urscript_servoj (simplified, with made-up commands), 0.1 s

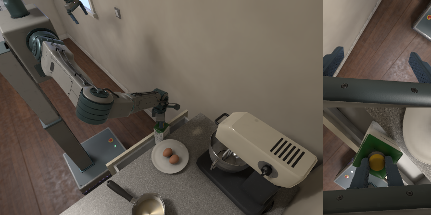R joints -34 88 103 80 -58 -126, 375 -589 242, -1 0 -100, -63 -78 1, 26. L joints 2 110 133 -81 63 -19, 419 388 541, 26 -8 -96, -86 -47 -19, 110. Torso joints 929. Camera 13 -1096 1053, 40 55 -74, 78 -63 -4
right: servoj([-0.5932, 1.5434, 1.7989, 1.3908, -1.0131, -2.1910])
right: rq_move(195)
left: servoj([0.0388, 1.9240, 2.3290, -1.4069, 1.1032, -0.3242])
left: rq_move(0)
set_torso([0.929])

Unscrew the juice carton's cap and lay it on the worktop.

right: servoj([-0.6162, 1.5709, 1.7980, 1.4146, -0.9867, -2.6169])
right: rq_move(254)
left: servoj([0.0399, 1.9206, 2.3303, -1.4095, 1.1062, -0.3226])
